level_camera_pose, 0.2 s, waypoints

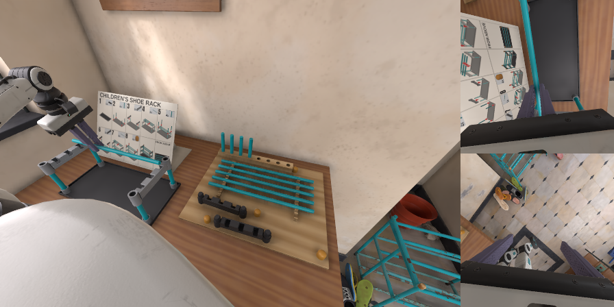R 470 307 -179, 0 100 0, 26 0 -97, 128. L -491 405 527, 7 98 19, -32 20 -92, 13. Base. Head 40 40. Camera 574, 0 64 77, 100 0 0
R617577205500600500526500403128 L377601382507598519468520408013 B500500500 E500500

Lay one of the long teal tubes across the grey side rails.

R618577205500600500526500403128 L377602382506598519468520407000 E499500
